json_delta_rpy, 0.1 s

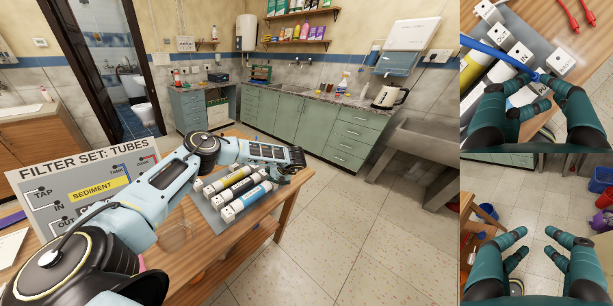R 538 -380 311, 67 -1 -74, -1 -100 0, 26, tips 18 -21 131, 19 21 131, -19 21 131, -19 -20 131. L 652 200 79, 37 33 -87, 48 -87 -13, 8, tips 18 11 130, 19 -13 130, -19 16 115, -19 37 132. Base. Head 37 34. Camera 125 52 570, 66 50 -57, 60 -80 0

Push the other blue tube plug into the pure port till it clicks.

{"left": {"position": {"x": 0.2, "y": 0.3, "z": -2.6}, "grip": 0.00}}
